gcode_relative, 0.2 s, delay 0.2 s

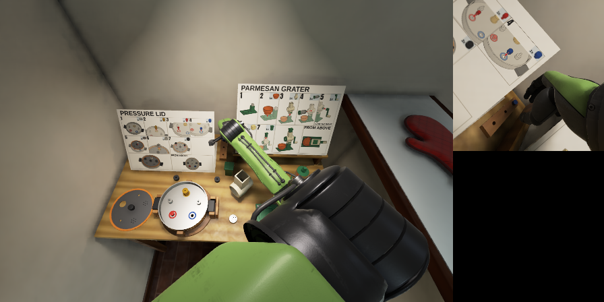R 536 -363 143, 8 -18 -98, 92 -36 14, 32, tips 15 24 125, 24 70 126, 6 70 126, -10 40 66. Base. Head -37 54. Camera 109 -44 772, 46 -35 -81, -60 -80 0

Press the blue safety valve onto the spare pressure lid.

G91 G1 X10.8 Y-5.9 Z-8.4 A0.4 B1.9 C-0.9 S31.9
